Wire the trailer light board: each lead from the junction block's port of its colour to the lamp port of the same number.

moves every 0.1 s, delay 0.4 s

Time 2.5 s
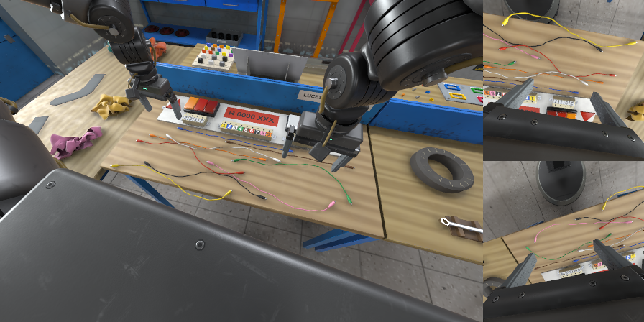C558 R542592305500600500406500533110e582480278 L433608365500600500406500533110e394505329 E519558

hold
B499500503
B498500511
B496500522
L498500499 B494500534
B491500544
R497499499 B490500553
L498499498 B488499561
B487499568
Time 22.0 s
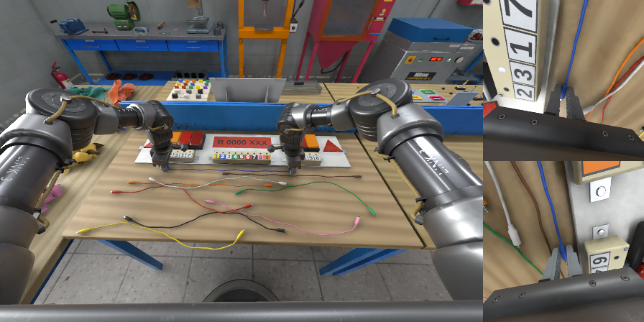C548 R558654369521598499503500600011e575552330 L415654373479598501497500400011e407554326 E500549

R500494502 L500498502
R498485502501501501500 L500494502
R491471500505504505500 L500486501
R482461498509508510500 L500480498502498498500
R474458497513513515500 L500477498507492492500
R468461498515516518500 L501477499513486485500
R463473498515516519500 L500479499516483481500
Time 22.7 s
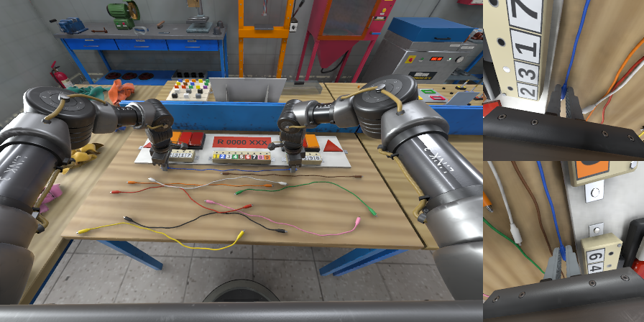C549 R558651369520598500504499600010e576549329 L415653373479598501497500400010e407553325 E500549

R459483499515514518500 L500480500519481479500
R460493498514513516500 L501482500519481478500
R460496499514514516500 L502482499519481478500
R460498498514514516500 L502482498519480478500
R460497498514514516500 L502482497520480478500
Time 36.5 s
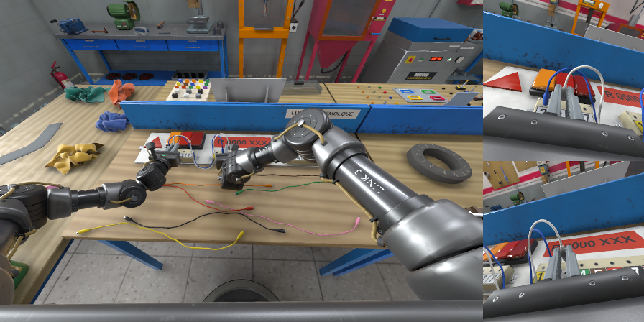C549 R487635389489520597599500511010e541566326 L426635392508521598600501492010e372591294 E500549

hold
hold
R500502500 L500502499
R500505500 L500505499
R500508500 L500508499
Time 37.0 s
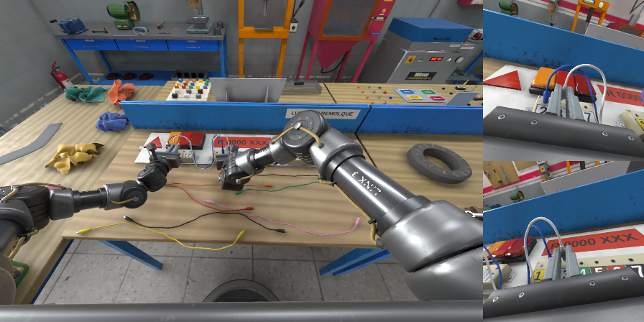C549 R487636390489521597599500511010e540567325 L427636392508521598600501492010e373592294 E500549

R500510500499500500500e502509499 L500510500499500500500e503501503
R500513500498500500500e505510500 L500513500498500500500
R500516500497500500500e505513499 L500515500497500500500
R500517500e503510499 L501514501
hold
R500514501 L500513501
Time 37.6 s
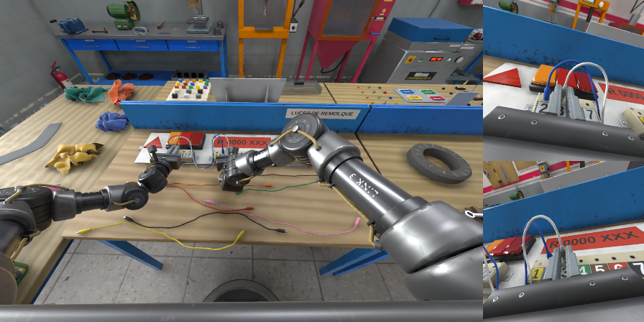C548 R487638390489521597599500511010e540569325 L427639392508521598600500492010e374593294 E500549

hold
hold
R500519501495499499500 L500515501496500501500
R500524502494500499500 L500519501
L500519501
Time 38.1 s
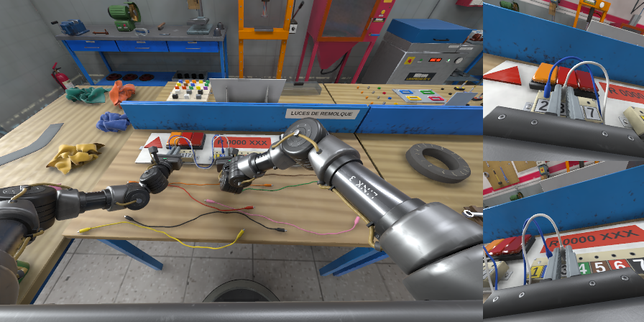C548 R486640391490520598599500510010e541571326 L426640394508520598600500492010e375594296 E500549

R500520502e504509499 L501517501
R500510501496499499500e510503502 L501510501497501500500
R500500501499499500500 L500503500498501500500
R500498500 L500501500499501500500
hold
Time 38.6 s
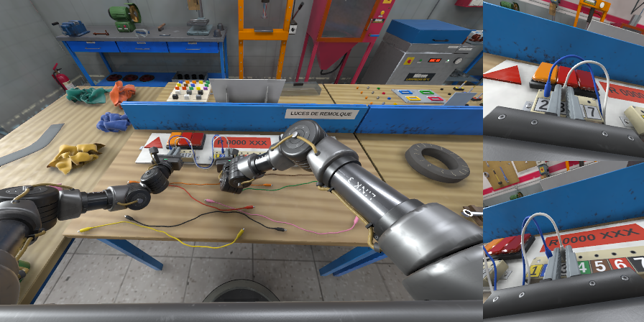C548 R486641393490520598599500511010e540572327 L426641395507520598600500493010e375595298 E500549

hold
R500498500500500500510 L500501500500500501510
R500498500501500500507 L501501500500500501507
hold
R500498500 L500500500
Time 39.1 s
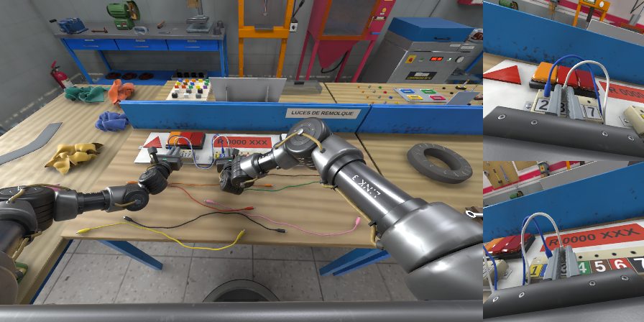C549 R487640390489521597599500511010e543571325 L426640392508521598600500492010e374593294 E500549

R500500498 L500499499
R501500494 L499498493
R502498487499499499500 L499497484499500500500
R503495476498494494500 L497493470495504504500
R504491467497488488500 L495488460490508508500
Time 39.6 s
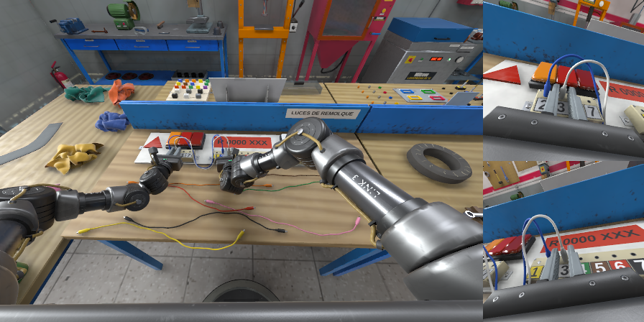C548 R487640390489520597599500511017e543571325 L427640392508521598600500492017e375594294 E500549

R505486463496481482500 L490481456486510511500
R506482463494477478500 L487477456484512512500
R508480465493475476500e501431501 L484476458483513513500
R509481465493475476500e506435497 L480480458483513513500
R510484464493475476500e516446496 L474487459483513513500
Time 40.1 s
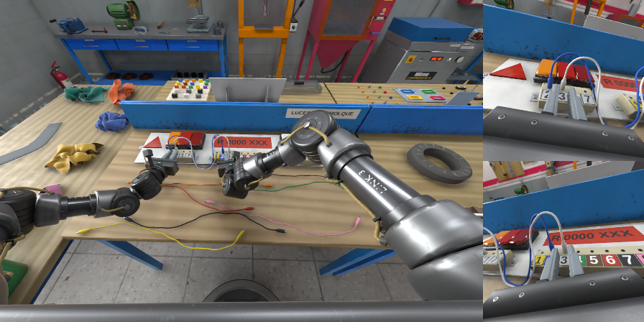C549 R487638381483524596598493519017e546566327 L425638382511528595599505487017e367588288 E500549

R509488462493475476500e527459497 L469495459482513514500
R508494459493474475500e532471498 L465500460482513514500
R506498458493473476500e533482499 L464502461482512514500
R506502459493474476500e528488499 L463504463482512514500
R506503459493474476500e522493499 L462504463481513514500
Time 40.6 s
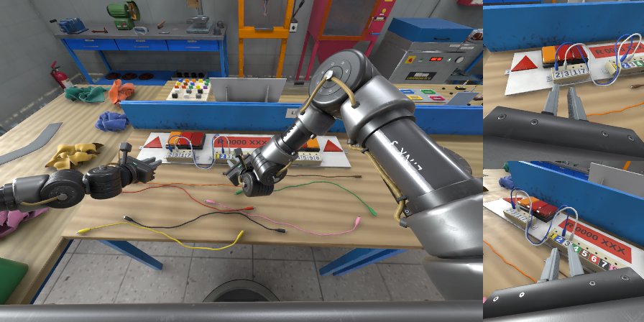C548 R491629363459545579572463558017e550536327 L417628361521555581591519463017e350564273 E500549

R506505459493474476500e512496499 L463505463481513514500
R506505459493474476500e503498499 L463504462482512514500
R506507458493474475500e490497499 L463505462482512514500
R506508459493475475500e475489496 L463507463482512513500
R506509460493475476500e462484492 L464509464482512513500
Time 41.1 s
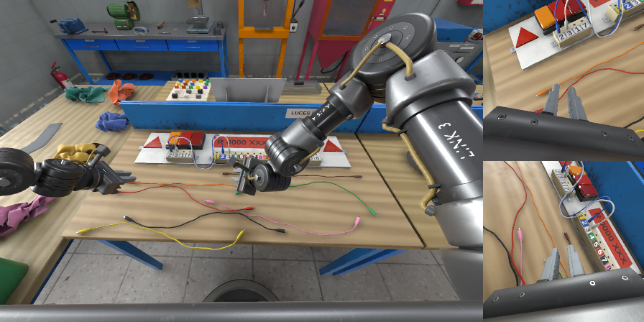C548 R495628342454572553520451585017e564527326 L399628341520581555574525438017e344554260 E500549

R506511460493475476500 L463510463482513514500
R506513461493475476500e455497492 L464511463483513514500
R506515462493475476500e459514496 L464512463483513514500
R506517464494478478500e466529501 L466515465483511513500
R505519469495482482500e470536501 L470517469485510512500
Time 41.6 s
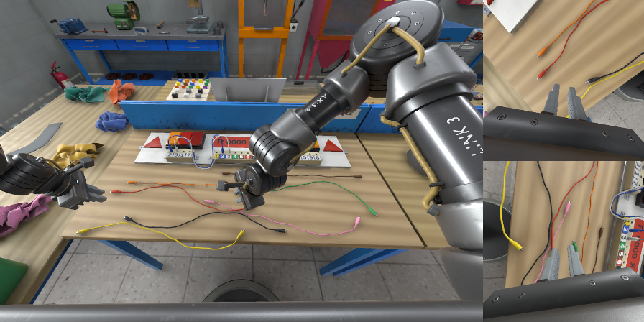C549 R498631322472593525462465586017e556522325 L381631323508596525554518417017e343551256 E500549

R503519481497489489500e481532502 L480518480491506508500
R502516492e493525503 L491517491496503503500
R501509498 L498511497
R501504499500500500500
hold
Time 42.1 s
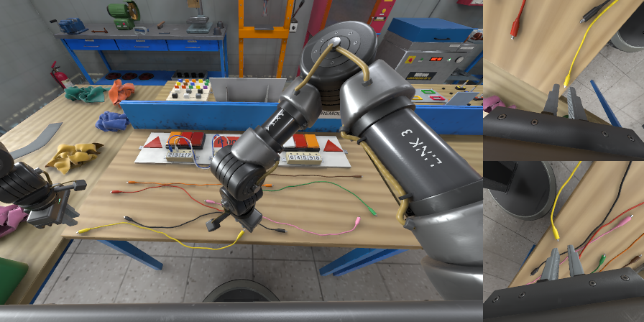C548 R501639303503600509424496565017e538530323 L364638305488599498533502405017e343552258 E500549

hold
hold
R498505499500501500500 L502505501
R497511498e500518503 L505510502
R496519497500502500500e499531503 L507517503500499501500
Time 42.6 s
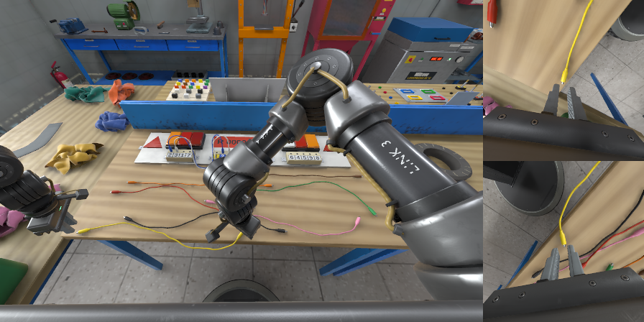C549 R501643301507599508421500561017e535537324 L361643303485599495530500405017e343553258 E500549

R496522497 L507520503
R496518499500501500500 L504517501500500500500
R497511500 L501511501
R498508501 L500509499
R498507502 L501508499
